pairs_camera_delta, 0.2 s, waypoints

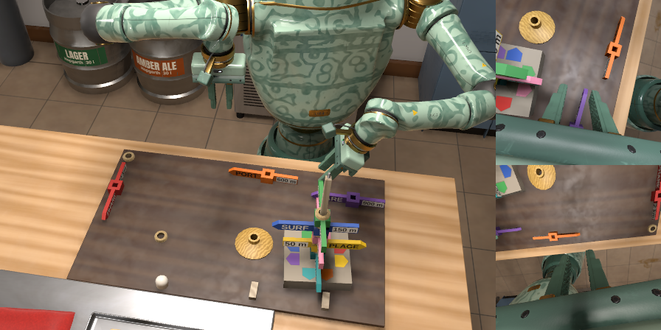R -59 -141 1227, 1 67 74, -100 -3 4, 24. L 181 18 1296, -49 56 67, 9 -73 68, 34. Base. Camera 1890, -1 -68 -74

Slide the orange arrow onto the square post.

R: position x=-5 y=-1 z=-2 | L: position x=-36 y=-9 z=+49 rotation rx=+0.1 ry=+4.0 rz=+0.3 | base forward=+0 left=+0 turn_left=+0.0
